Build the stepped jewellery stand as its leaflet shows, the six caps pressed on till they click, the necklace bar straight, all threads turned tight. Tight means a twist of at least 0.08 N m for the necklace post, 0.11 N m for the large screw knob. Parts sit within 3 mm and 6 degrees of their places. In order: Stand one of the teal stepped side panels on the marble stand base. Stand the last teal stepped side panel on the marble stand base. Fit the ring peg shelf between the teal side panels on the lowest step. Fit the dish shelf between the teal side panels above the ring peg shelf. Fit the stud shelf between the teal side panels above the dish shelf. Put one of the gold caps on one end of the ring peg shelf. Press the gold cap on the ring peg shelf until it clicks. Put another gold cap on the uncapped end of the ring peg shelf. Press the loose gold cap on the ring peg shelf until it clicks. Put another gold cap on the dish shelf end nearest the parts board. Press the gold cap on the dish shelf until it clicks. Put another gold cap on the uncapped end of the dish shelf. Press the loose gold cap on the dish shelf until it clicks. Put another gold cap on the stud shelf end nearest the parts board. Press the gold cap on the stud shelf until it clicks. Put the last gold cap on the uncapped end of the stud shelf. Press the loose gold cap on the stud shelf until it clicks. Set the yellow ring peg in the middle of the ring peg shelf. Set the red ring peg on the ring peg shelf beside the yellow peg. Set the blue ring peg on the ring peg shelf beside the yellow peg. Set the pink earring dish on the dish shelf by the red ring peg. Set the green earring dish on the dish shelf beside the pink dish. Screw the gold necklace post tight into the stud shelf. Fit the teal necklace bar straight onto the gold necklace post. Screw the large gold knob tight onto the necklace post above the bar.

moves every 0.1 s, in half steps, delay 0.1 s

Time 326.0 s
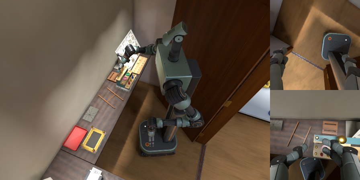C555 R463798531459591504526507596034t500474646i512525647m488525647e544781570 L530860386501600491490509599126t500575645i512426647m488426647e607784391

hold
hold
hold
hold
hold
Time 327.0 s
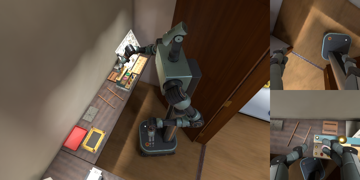C555 R463798531459591504526507596034t500474646i512525647m488525647e544781570 L530860386501600491490509599126t500575645i512426647m488426647e607784391

done
